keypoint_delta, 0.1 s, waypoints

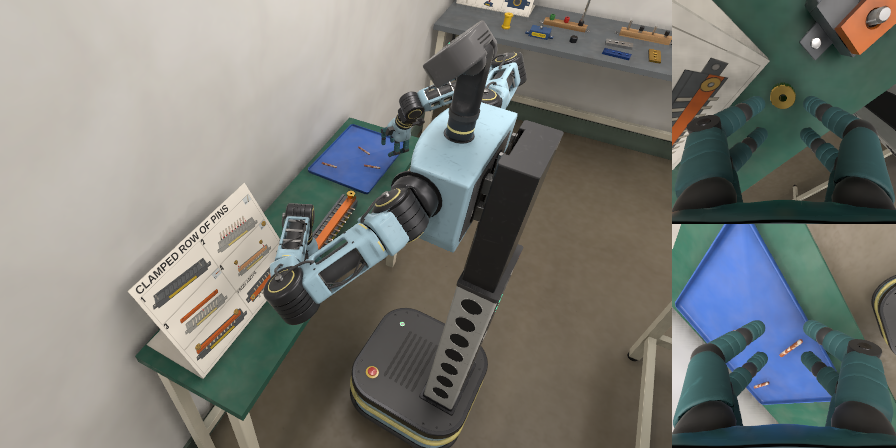R 205 1044 1399, -18 94 29, 42 34 -84, 36, tips 19 -26 131, 19 26 131, -19 26 131, -19 -26 131. L -85 1096 876, 1 100 0, 96 -1 26, 36, tips 19 26 131, 19 -26 131, -19 -26 131, -19 26 131. Base. Camera 1134, 0 72 70, 100 -1 0

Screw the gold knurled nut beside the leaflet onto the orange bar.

R500500500502502497498499505i500500500m500500500r500500500 L500515500495501498503500501i500500500m500500500r500500500 B500500500
